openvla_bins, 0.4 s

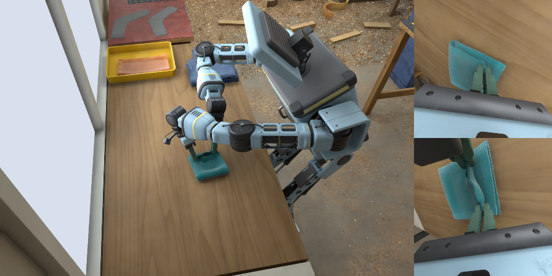R 31 55 1500, -4 95 32, -28 -32 91, 6. L -56 85 1475, 34 84 41, -29 -33 90, 4. Base. Camera 1198, 0 -66 -75

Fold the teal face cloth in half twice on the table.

127 127 129 128 128 128 11 128 128 128 128 128 128 6 128 128 128
